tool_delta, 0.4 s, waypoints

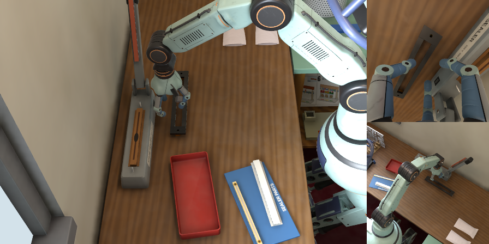R -140 1241 1082, 0 100 0, -100 0 5, 56, tips 0 -36 147, 31 18 146, -32 18 146. Base. Camera 1317, -6 77 63, 100 8 0

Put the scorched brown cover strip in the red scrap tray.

R582536470500500500480t500512497i486492496m514492497 B500500500
